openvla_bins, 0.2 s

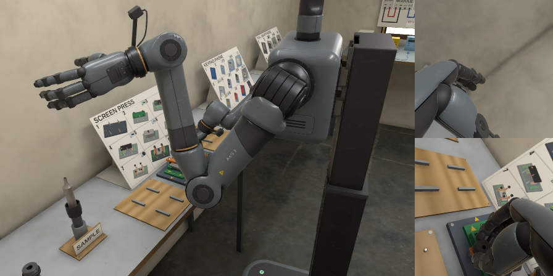R -59 92 1248, 4 88 47, -99 10 -9, 17, tips 16 30 123, 25 63 125, 6 64 124, -14 43 57. L -295 -129 665, -93 2 36, 28 -60 75, 96, tips 17 13 122, 29 -106 123, 6 -107 125, -18 -107 121. Base. Camera 1545, -3 -88 -48

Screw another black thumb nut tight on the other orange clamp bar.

128 128 128 131 205 170 5 128 129 128 128 128 128 128 127 128 128 128 128 128 128 128 128 128 128 255 128 128 128 128 128 128 128 128 128 128 128 128 128 128 128
